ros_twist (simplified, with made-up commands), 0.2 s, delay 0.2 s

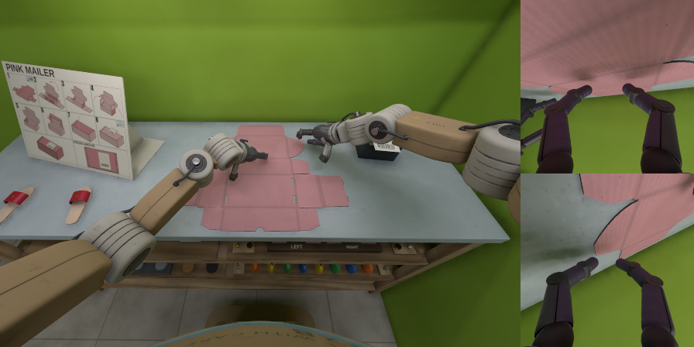R 665 -162 40, 62 39 -68, 0 87 50, 26, tips 0 -22 146, 0 21 146. L 614 20 27, 69 -28 -67, 39 92 0, 46, tips 0 31 146, 0 -31 147. Base. Head 0 50. Camera 101 -1 531, 64 0 -77, 0 -100 0

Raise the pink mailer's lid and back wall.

right_twist: {linear: {x: 0.000, y: 0.000, z: 0.000}, angular: {x: 0.00, y: 0.00, z: 0.00}}
right_gripper: {position: 0.026}
right_thumb: {thumb_x: 0.000, thumb_y: 0.000, thumb_z: 0.000}
right_index: {index_x: 0.000, index_y: 0.000, index_z: 0.000}
left_twist: {linear: {x: -0.002, y: 0.003, z: 0.001}, angular: {x: 0.00, y: 0.00, z: 0.00}}
left_gripper: {position: 0.046}
left_thumb: {thumb_x: 0.000, thumb_y: 0.000, thumb_z: 0.000}
left_index: {index_x: 0.000, index_y: 0.000, index_z: 0.000}
cmd_vel: {linear: {x: 0.000, y: 0.000}, angular: {z: 0.00}}
head: {pan: 0.00, tilt: 0.00}
